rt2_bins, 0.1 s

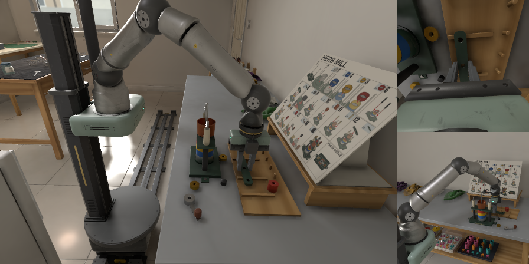R 559 -343 830, 0 1 -100, 100 1 0, 24. Base. Camera 398 -891 1240, 2 88 -47, 100 -1 3

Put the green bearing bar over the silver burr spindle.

0 128 128 137 128 128 128 222 128 128 128
